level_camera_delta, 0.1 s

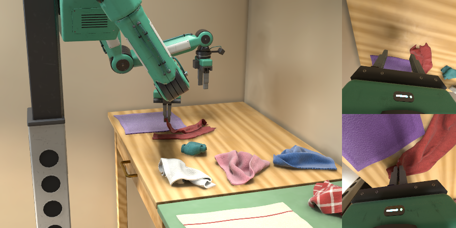R -16 637 1974, -1 100 -3, 100 1 -3, 4. L 143 543 2184, 0 100 0, 27 0 -96, 64. Base. Camera 846, 0 30 95, 100 0 0

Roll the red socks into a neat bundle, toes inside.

R502494501501500500501 L500500500 B500500500
